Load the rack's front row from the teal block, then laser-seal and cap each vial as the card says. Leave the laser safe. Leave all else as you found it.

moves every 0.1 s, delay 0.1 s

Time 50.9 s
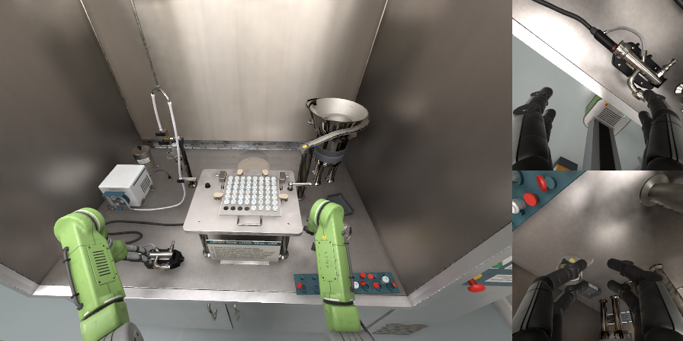C541 R560684363519591537410501544029t518477647i518522647m482522647r482478646e547648265 L390676325500600500582500557126t518574647i518426647m482426647r482574647e434629263 E500541

R499538501501498500500
R500523500
R500509499
hold
hold
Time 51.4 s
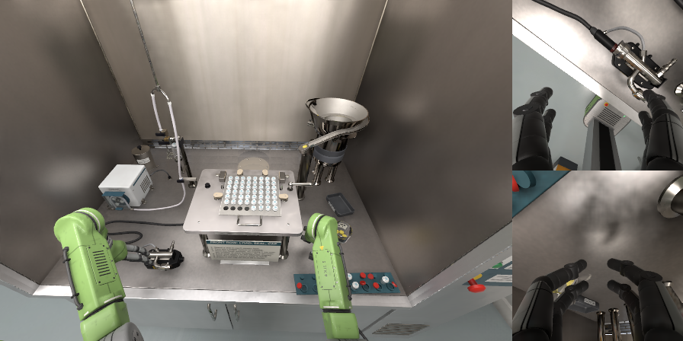C541 R560695363518591538410500543029t518477647i518522647m482522647r482478646e547650263 L390676325500600500582500557126t518574647i518426647m482426647r482574647e433629263 E500541

hold
hold
R500499500
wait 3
R500500499
R500501499
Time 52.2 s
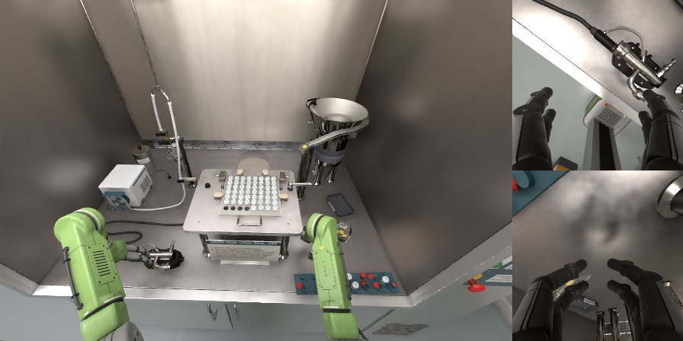C541 R560695363518591538409500543029t518477647i518522647m482522647r482478646e547650263 L390676325500600500582500557126t518574647i518426647m482426647r482574647e433629263 E500541

R500500500
R500498500
R500495499
R501492497
R505484487500501500500
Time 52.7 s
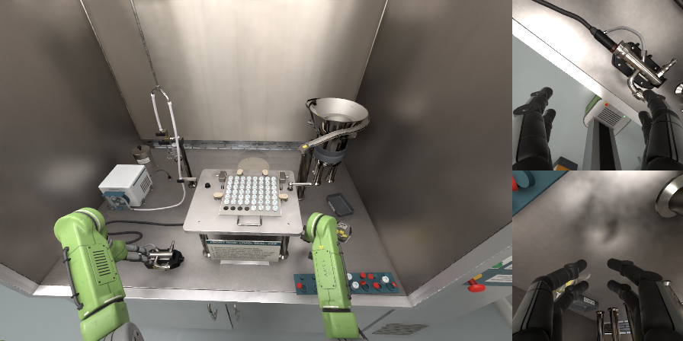C541 R560693363518590539409500542029t518477647i518522647m482522647r482478646e547650263 L390676325500600500582500557126t518574647i518426647m482426647r482574647e433629263 E500541

R510479474500503501500
R515484464500504500500
R519494456500505500500
R521498454500506500500
R522498454500507500500
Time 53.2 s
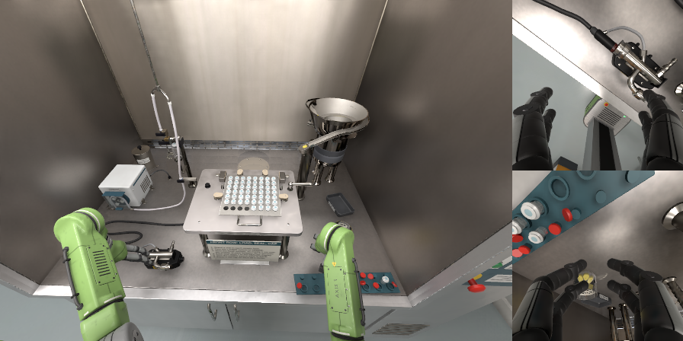C541 R567687344520590538413499549029t518477647i518522647m482522647r482478646e547651246 L390676325500600500582499557126t518574647i518426647m482426647r482574647e433629263 E500541

R524498455499508500500
R524500458499509499500
R520511469500507499500
R514521481500505500500
R507517491
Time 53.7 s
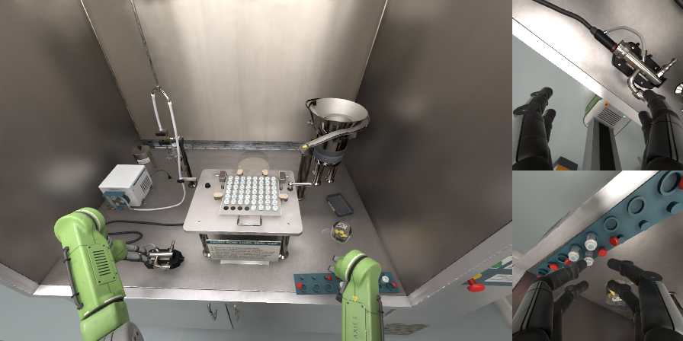C541 R578691326525590535420499560029t518477647i518522647m482522647r482478646e544651231 L390676325500600500582499557126t518574647i518426647m482426647r482574647e433629264 E500541

R502508496
hold
R500500499
hold
hold
R501508499
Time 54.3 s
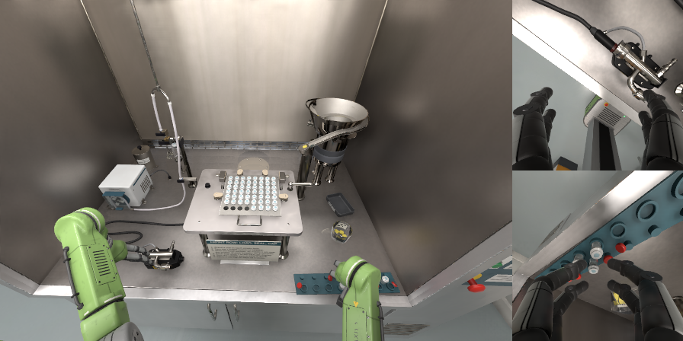C541 R578693325525590534420499560029t518477647i518522647m482522647r482478646e544651230 L390676325500600500582500557126t518574647i518426647m482426647r482574647e433629263 E500541

R501516499499500499500
R500514499
R500507499
hold
hold
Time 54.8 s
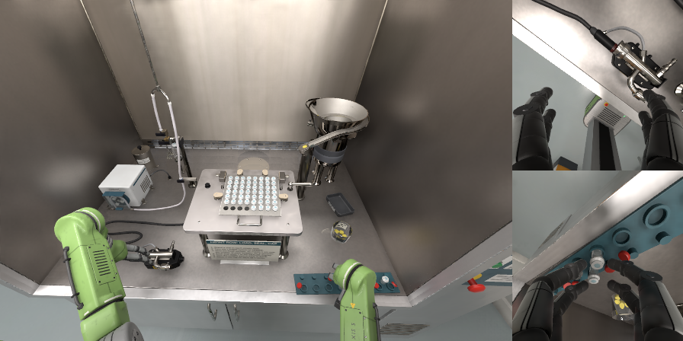C541 R578699325526591533420501560029t518477647i518522647m482522647r482478646e544651229 L390676325500600500582500557126t518574647i518426647m482426647r482574647e433629263 E500541

hold
Rt500507500i500494500m500494500r500505500
Rt500512500i500489500m500489500r500511500
Rt500504499i500495499m500496499r500504499
Rt500504498i500493498m500494498r500507498
Rt500505497i500492497m500494498r500506498
